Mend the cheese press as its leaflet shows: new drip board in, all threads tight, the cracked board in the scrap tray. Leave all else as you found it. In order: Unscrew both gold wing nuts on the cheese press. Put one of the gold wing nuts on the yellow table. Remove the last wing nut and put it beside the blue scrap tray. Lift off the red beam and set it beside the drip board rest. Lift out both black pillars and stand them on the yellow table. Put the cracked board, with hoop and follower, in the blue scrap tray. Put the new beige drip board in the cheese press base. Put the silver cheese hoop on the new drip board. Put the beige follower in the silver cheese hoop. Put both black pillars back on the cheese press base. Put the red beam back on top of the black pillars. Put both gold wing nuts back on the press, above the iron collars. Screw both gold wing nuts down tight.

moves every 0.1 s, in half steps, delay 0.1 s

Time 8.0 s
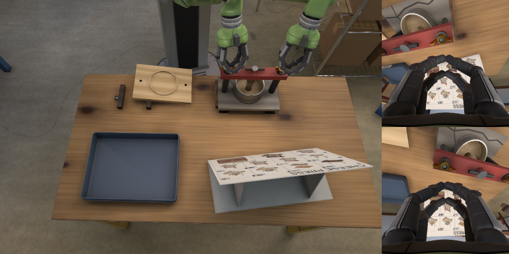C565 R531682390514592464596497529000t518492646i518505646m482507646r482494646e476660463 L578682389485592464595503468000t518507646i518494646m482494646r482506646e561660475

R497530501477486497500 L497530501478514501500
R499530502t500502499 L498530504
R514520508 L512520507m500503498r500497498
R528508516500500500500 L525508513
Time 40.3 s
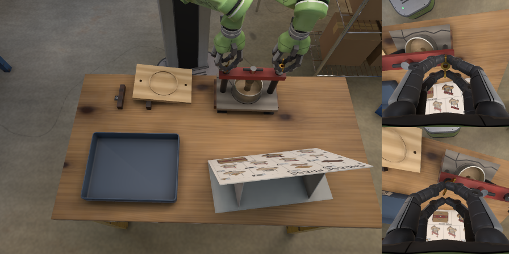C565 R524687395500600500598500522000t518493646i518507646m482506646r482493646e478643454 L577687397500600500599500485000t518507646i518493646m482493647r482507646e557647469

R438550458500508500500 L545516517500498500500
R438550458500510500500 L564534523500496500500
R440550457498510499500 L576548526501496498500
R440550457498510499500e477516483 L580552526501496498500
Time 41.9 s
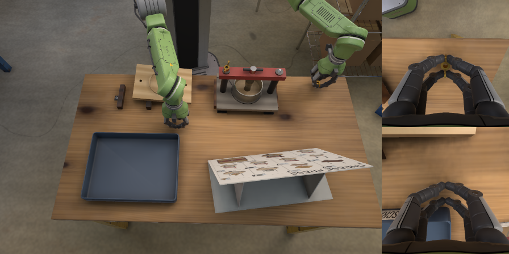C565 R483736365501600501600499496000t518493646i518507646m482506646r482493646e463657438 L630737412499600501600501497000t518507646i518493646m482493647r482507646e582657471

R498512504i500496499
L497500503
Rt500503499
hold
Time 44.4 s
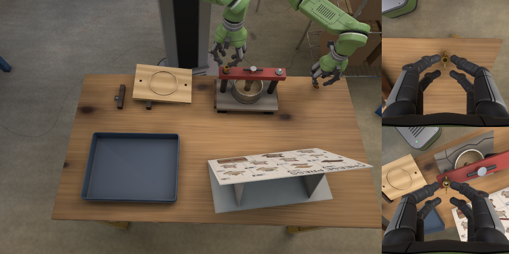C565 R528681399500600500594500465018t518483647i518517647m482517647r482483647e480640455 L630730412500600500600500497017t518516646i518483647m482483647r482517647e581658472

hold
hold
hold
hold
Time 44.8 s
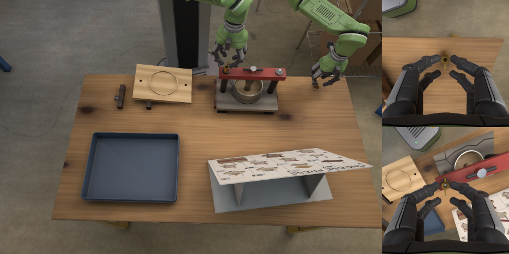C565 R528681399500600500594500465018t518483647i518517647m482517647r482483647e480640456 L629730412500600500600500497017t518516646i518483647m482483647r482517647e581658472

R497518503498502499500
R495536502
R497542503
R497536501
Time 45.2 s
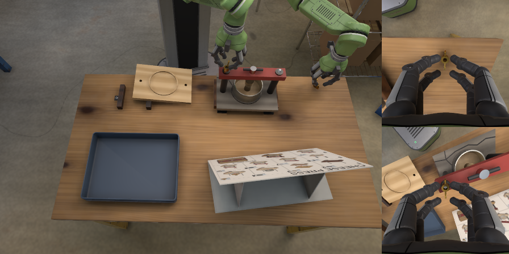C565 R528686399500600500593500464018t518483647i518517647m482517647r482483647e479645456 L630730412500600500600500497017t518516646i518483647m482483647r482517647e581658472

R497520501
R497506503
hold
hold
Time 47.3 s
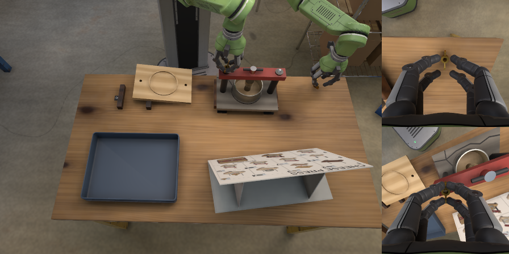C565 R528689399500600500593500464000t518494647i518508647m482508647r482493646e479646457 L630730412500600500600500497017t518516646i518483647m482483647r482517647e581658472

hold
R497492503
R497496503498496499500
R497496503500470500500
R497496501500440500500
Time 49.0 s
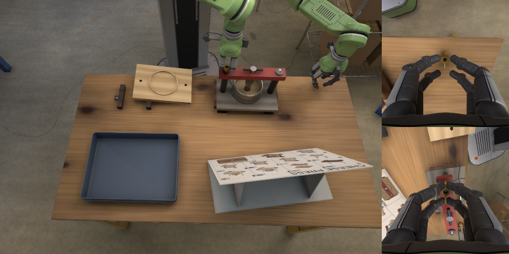C565 R528689399500600500508500600000t518494647i518508647m482508646r482493646e478637458 L630731412500600500600500497017t518516646i518483647m482483647r482517647e581658472

R496484505
R496474505
R497474503
hold
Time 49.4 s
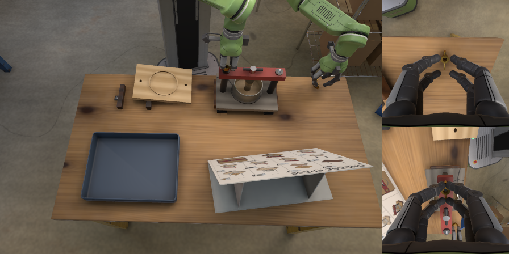C565 R528686399500600500504500600000t518497645i518505646m482505645r482497645e478636458 L630730412500600500600500497017t518516646i518483647m482483647r482517647e581658472

Ri500482491r500515492
Rt500511494i500481490
Ri500481490r500516491e498488499 Le505486493
Rr500517491e500486500 Le504488495
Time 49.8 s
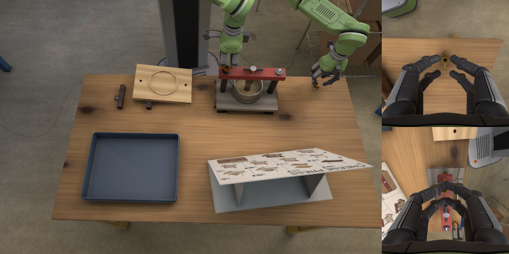C565 R528686399500600500504500600000t518496646i518506646m482506645r482495645e479635457 L630730412500600500600500497017t518516646i518483647m482483647r482517647e581657472

hold
R496498505
R498496506t500506497i500490495m500492496r500508496
R497490503t500501499i500497498m500498499r500502499
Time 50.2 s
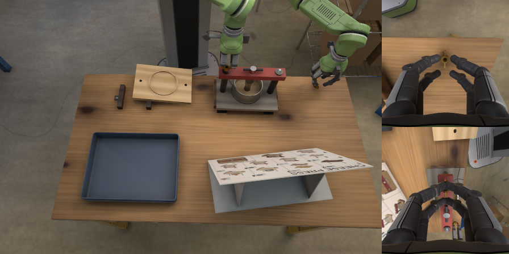C565 R528685399500600500504500600000t518495646i518506646m482506646r482495645e478633457 L630730412500600500600500497017t518516646i518483647m482483647r482517647e581657472

R497486501499502497500t500501499m500498499r500501499e502502496
R497486501493518495500t500501499m500498499e495520507 Le502500496
R497490503487536494500e490532518 Le502496496
R495490507484544491500
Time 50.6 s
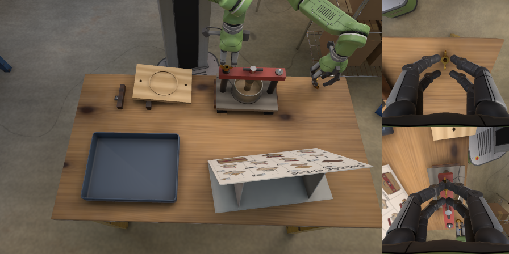C565 R528683399502600495517504598000t518494646i518507646m482507646r482494646e477637460 L630730412500600500600500497017t518516646i518483647m482483647r482517647e581657472

R497492507483544488500
R497492507485544489500
R498494506486544487500r500503499
R498496506487544486500
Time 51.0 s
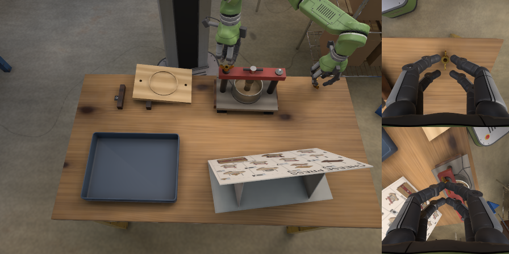C565 R528681400507598482549512586000t518494646i518507646m482507646r482494645e474644465 L629730412500600500600500497017t518516646i518483647m482483647r482517647e581657472

R499498506486544483500
R499498508486544481500
R496500509489542480500
R498502510489542480500m500497499
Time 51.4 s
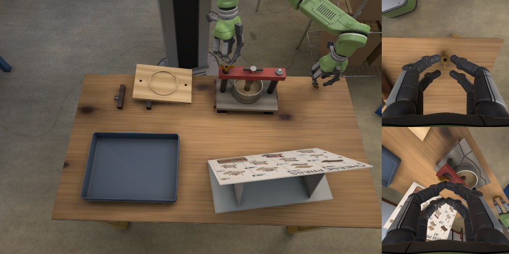C565 R528681400512594469576511564000t518494646i518507646m482507646r482494646e470651471 L630730412500600500600500497017t518516646i518483647m482483647r482517647e581657472

R498502510487542479500
R499502508488542477500
R499502508491538476500
R498502506494524484500i500497499
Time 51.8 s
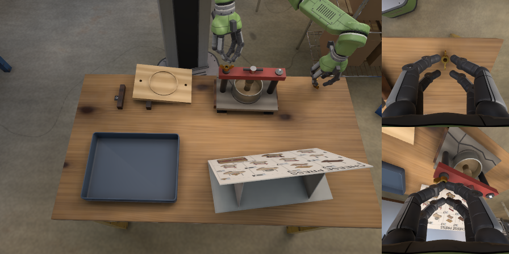C565 R529682402516589457593502537000t518494646i518507646m482507646r482494646e467658476 L630730412500600500600500497017t518516646i518483647m482483647r482517647e581657471

hold
hold
Rr500504499
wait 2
R497504501
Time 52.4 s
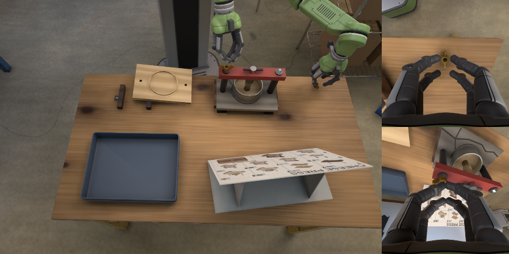C565 R529682402516588455594500534000t518494646i518507646m482507646r482494646e466659477 L630730412500600500600500497017t518516646i518483647m482483647r482517647e581657471

R496510498
R496520498e497500501
R496526500
R481518494
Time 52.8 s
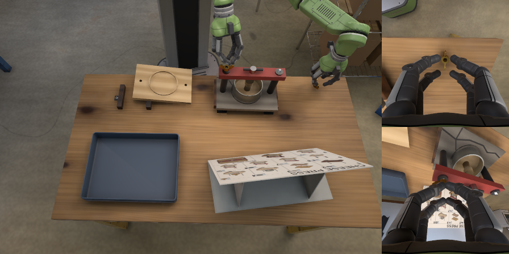C565 R529686401516588455594500534000t518494646i518507646m482507646r482494646e465659478 L630730412500600500600500497017t518516646i518483647m482483647r482517647e581656471

R467506486
R465500476i500496498
R473498471
R486498466m500496498
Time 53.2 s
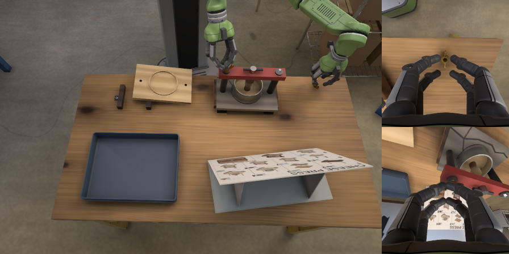C565 R523687397516588455594500534000t519494646i518507646m482507646r482494646e463660477 L629730412500600500600500497017t518516646i518483647m482483647r482517647e581656471

R501500463
R519498471
R532498481500500500500
R539498495
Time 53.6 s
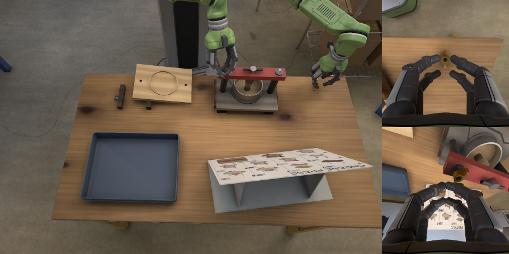C565 R526687390516588456594500534000t518494646i518506646m482507646r482494646e467659472 L630730412500600500600500497017t518516646i518483647m482483647r482517647e581656471

R543498507i500497499
R541498522
R534498532
R518498538
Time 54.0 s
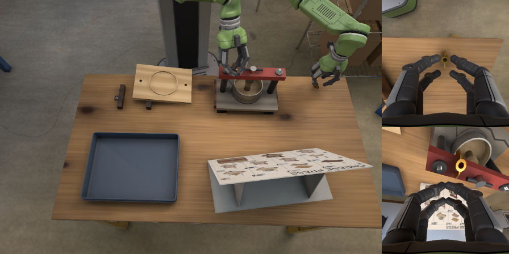C565 R535687393516588455594500534000t518494646i518507646m482507646r482494646e472658471 L630730412500600500600500497017t518516646i518483647m482483647r482517647e581656472

R502498540
R484498537
R470500529
R458500517
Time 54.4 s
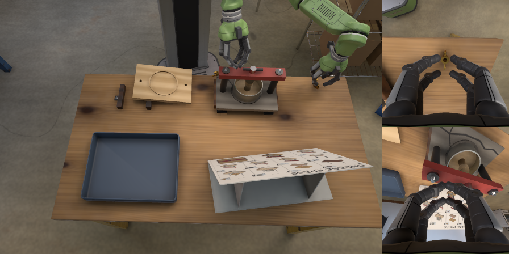C565 R533687401516588455594500534000t518494646i518507646m482507646r482494646e468659476 L630730412500600500600500497017t518516646i518483647m482483647r482517647e581656471

R451498503
R452500486m500497499
R458500475
R471498466
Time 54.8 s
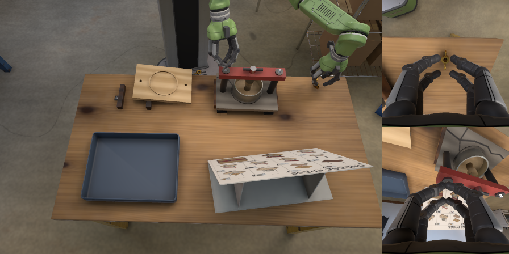C565 R524687399516588456594500534000t518494646i518507646m482507646r482494646e463661478 L629730412500600500600500497017t518516646i518483647m482483647r482517647e581656471

R484498462
R493498471
R501498483
R500488496
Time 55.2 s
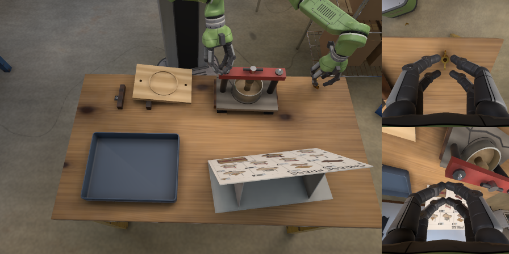C565 R522687392516588456594500534000t518494646i518507646m482507646r482494646e465660474 L630730412500600500600500497017t518516646i518483647m482483647r482517647e581656471

R497476503
R495468507e503482497 Le502500496
R497468503
R497478501
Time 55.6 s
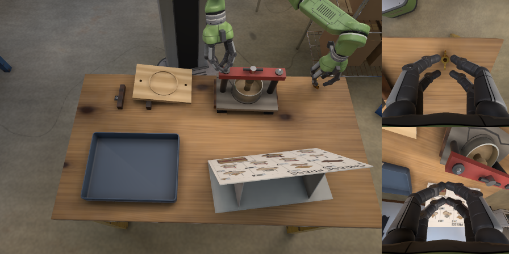C565 R522681392516588455594500534000t518494646i518507646m482507646r482494646e465657474 L630730412500600500600500497017t518516646i518483647m482483647r482517647e581656471

hold
hold
hold
Rt500503499
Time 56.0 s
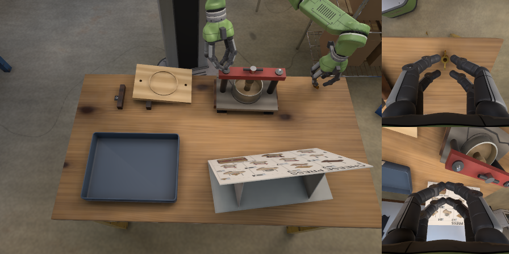C565 R522680392516588456594500534000t518494646i518507646m482507646r482494646e466657473 L630730412500600500600500497017t518516646i518483647m482483647r482517647e581656471

R498498504503504499500t500502499r500503499
R503498508511518496500t500498500i500500499m500500499r500499500
R507500509517530492500t500492500i500507500m500506500r500492500
R509502510520536493500t500489501i500511501m500510501r500489501
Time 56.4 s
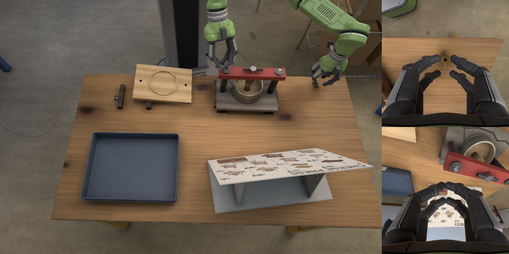C565 R523680393514590460597495522001t518491646i518508645m482508646r482493646e468655471 L629730412500600500600500497017t518516646i518483647m482483647r482517647e581656471

R507502509522536494500m500509501r500490501
R505500509522536494500
R505500509521536496500
R505498509522536499500
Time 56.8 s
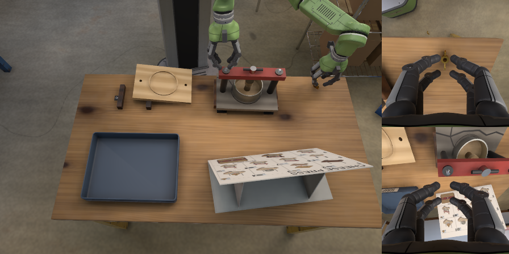C565 R525681395508596472599490494019t518482647i518517647m482517647r482483647e472651466 L630730412500600500600500497017t518516646i518483647m482483647r482517647e581656472

R505498509524534500500t500501500i500499500
R506500507526534500500i500499500
R506500507525534502500
R507500509525534502500
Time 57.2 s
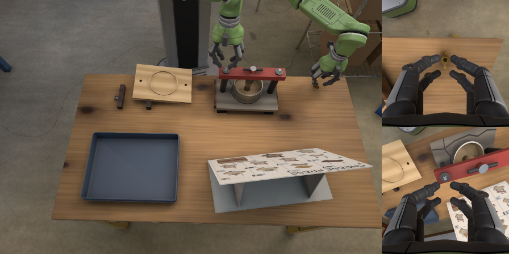C565 R527681397502599489594494467017t518483647i518517647m482517647r482483647e478645459 L630730412500600500600500497017t518516646i518483647m482483647r482517647e581656472

R507500509523530503500
R503498508514518502500
hold
hold
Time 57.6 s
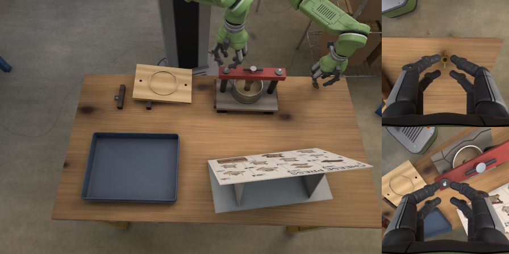C565 R528682399500600500588500453017t518483647i518517647m482517647r482483647e480642455 L630730412500600500600500497017t518516646i518483647m482483647r482517647e581657472

hold
hold
hold
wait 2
R497500501
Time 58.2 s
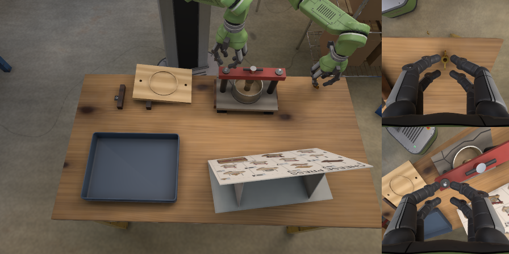C565 R528682399500600500588500453017t518483647i518517647m482517647r482483647e480642455 L630730412500600500600500497017t518516646i518483647m482483647r482517647e581656472

hold
hold
R492498499 L497496503
R467500490 L494488508500498500500t500506501i500494500m500494500r500506500
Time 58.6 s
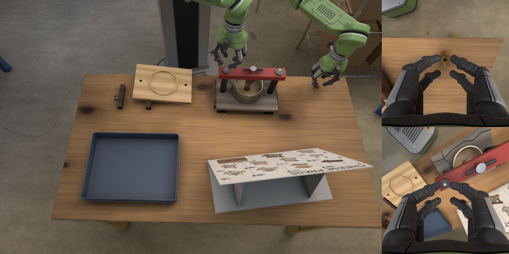C565 R528682398500600500588500453017t518483647i518517647m482517647r482483647e480642455 L629730412500600500600500497017t518516646i518483647m482483647r482517647e581657472

R439502480500502500500 L492478518500496500500t500512501i500489500m500489500r500511500
R409504469 L492470529500494500500t500516500i500485500m500485500r500515500
R388504461500504500500 L490468539500490500500
R378504460500504500500 L488472549500488500500
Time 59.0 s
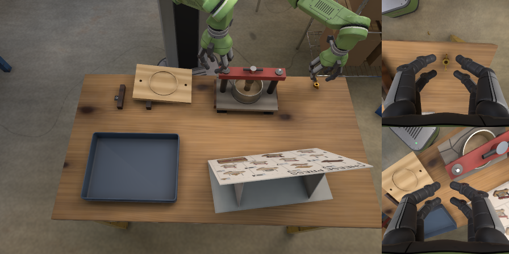C565 R510683392501600500588499452017t518483647i518517647m482517647r482483647e471643455 L628725418500600500600500502046t518532647i518470647m482470647r482530647e578659477

R377504462500504500500 L489478556502488501500
R375504466499506502500 L492486560502486501500
R376504470499506502500 L492492560502484501500
R372504478499506502500 L491494561502484501500
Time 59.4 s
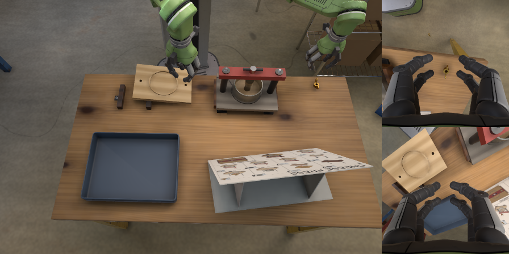C565 R484684385501600500586499448017t518483647i518517647m482517647r482483647e460644455 L627722430500600500599500513050t518533647i518467647m482467647r482533647e574664486

R372504484499504502500 L491494561500484500500
R370506494501506503500 L491494561500484500500
R370504503501506503500 L491494561502484501500
R371504512499506502500 L491494561502484501500
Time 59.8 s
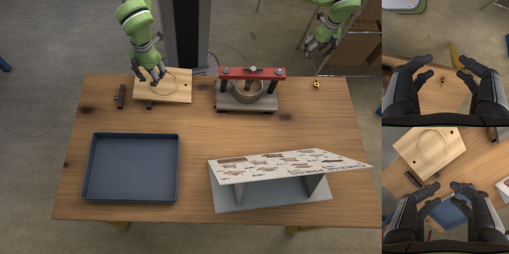C565 R456685383501600500583499445017t518483647i518517647m482517647r482483647e451645457 L625720443500600500597500524050t518533647i518467647m482467647r482533647e569667495

R371504521499506502500e461494520 L491496561502484501500e488506517
R374506530501506503500e463498521 L491494561502484501500
R378506537501506503500e465510520 L491494561500486500500
R380506546500508500500e468510523 L491496555500488500500e487506516
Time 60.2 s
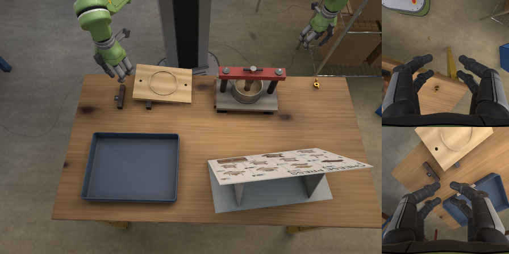C565 R429686390501600500581499441017t518483647i518517647m482517647r482483647e442646462 L624719456500600500593500535050t518533647i518467647m482467647r482533647e563669503

R384506552500508500500e471508527 L495496548502492501500
R387506560501506503500e474512526 L494498539500494500500
R389506565501506503500 L495498531500496500500
R393506571501506503500 L497498516502498501500
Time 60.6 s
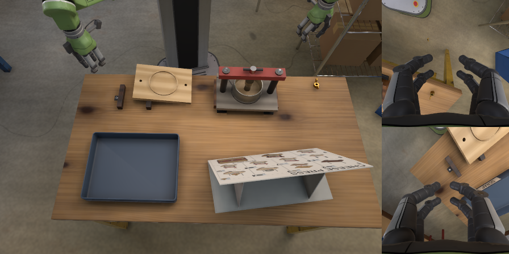C565 R404687402501600499578499437017t518483647i518517647m482517647r482483647e436648469 L623719465500600499592500540050t518533647i518467647m482467647r482533647e560670507

R397504578501506503500 L499498506
R404506585502506501500
R408506591502506501500e482516527 Le499492502
R414506598501506503500
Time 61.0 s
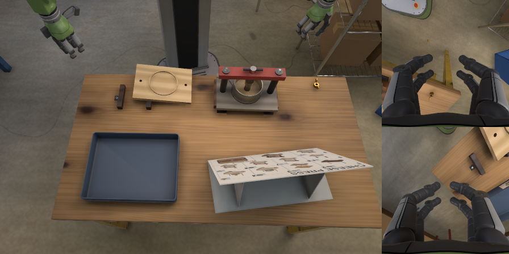C565 R384689421501600499575499434017t518483647i518517647m482517647r482483647e432649475 L623719465499600500591500540050t518533647i518467647m482467647r482533647e560669507

R420506600501506503500 L499500502
R424506605502504501500
R428506606502504501500
R432506608502504501500e484504522
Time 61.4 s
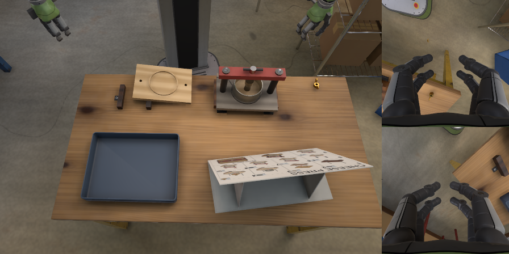C565 R367690443501600499573499431017t518483647i518517647m482517647r482483647e430650482 L623719465499600500591501540050t518533647i518467647m482467647r482533647e560669507

R436506603502504501500e481506520
R448504586
R463502565502502501500
R480502535
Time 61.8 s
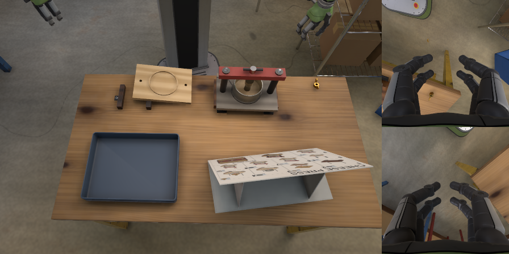C565 R356691462501600499571499430017t518483647i518517647m482517647r482483647e426650485 L623719465499600500591500540050t518533647i518467647m482467647r482533647e560669507

hold
hold
hold
hold
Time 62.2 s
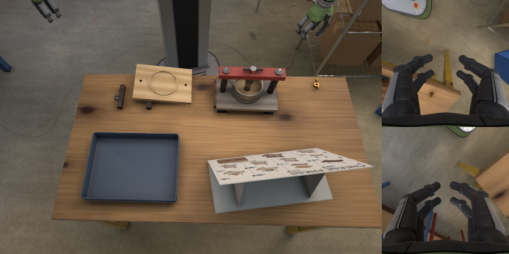C565 R356691463501600500571499430017t518483647i518517647m482517647r482483647e426650485 L623719465499600500591500540050t518533647i518467647m482467647r482533647e560669507

R499498502
hold
L501500503
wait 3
L502502501
R501506503 L502506501
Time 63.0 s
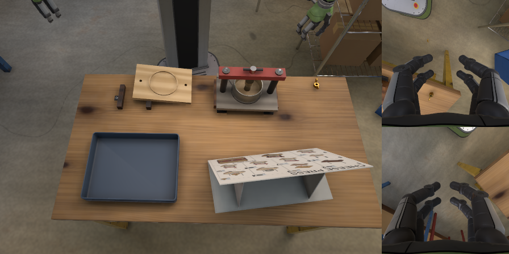C565 R356691463501600500571499430017t518483647i518517647m482517647r482483647e426650485 L623719465499600500591500540050t518533647i518467647m482467647r482533647e560669507

R501514503e502514501 L499512502e497508501
R500520500e500522500 L499518502e497518501
R500526500e500528500 L499526502e499526502
R499530502e502532501 L502530501e499530502
